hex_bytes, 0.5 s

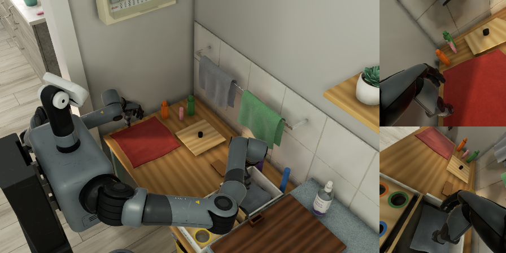R 211 1235 955, 15 94 -29, -37 33 87, 58, tips 17 10 124, 27 84 125, 6 85 125, -16 85 121. L -264 1264 1334, -2 100 -1, -57 -2 -82, 57, tips 17 -10 124, 27 -83 125, 6 -84 125, -16 -84 121. Base. Camera 1354, 0 70 72, 100 0 0

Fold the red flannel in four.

AD0C476506F58EDC3A6458008008008008008008008008008008008007816E897488B74EBE2664800800800800800800800800800800800800800800800
